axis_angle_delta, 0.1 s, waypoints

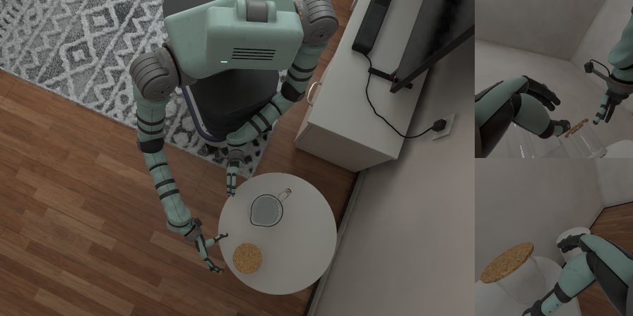R 692 -248 567, 44 83 -34, 88 -47 -1, 81, tips 13 -20 98, 18 98 99, 3 99 100. L 504 -154 598, 88 -39 -27, -25 10 -96, 27, tips 13 -20 104, 18 -60 105, 3 -59 105. Camera 584 -159 1615, -18 7 -98, 36 93 0

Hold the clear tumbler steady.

right position: 0.8 1.3 -0.6; thumb: 0.0 0.3 0.2; index: 0.0 -0.2 0.1; middle: 0.0 -0.4 0.2
left position: 0.0 0.0 0.0; rotation: -0.47 0.88 -0.10 0.3; gripper: 2.8; thumb: 0.0 0.0 0.1; index: 0.0 0.0 0.0; middle: 0.0 0.0 0.0
